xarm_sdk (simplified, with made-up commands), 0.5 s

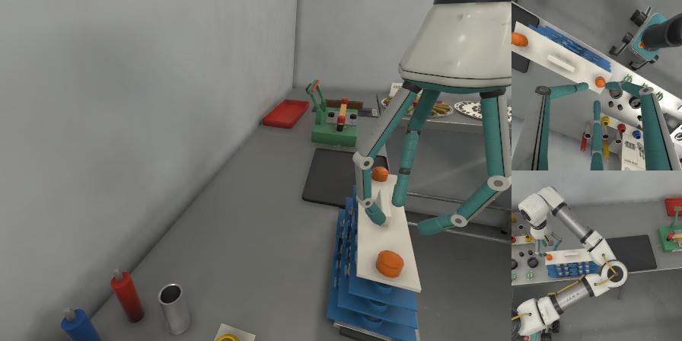R 416 -283 216, 0 1 -100, -5 100 1, 39, tips 0 -26 199, 22 13 200, -22 13 199. Base. Camera 474 -6 414, 35 -78 -52, -92 -40 -2
arm.set_servo_cartesian([416.1, -283.4, 215.9, 179.6, 0.1, -177.1])
arm.set_gripper_position(188)
arm.move_thumb(0.0, -25.6, 199.3)
arm.move_index(22.4, 12.8, 199.6)
arm.move_middle(-22.1, 13.4, 199.1)
base.move(0.0, 0.0, 0.0)

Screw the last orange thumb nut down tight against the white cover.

arm.set_servo_cartesian([431.2, -313.4, 265.3, 179.7, 0.0, -177.1])
arm.move_thumb(0.0, -25.7, 199.3)
arm.move_index(22.1, 12.5, 199.5)
arm.move_middle(-21.6, 13.3, 199.0)
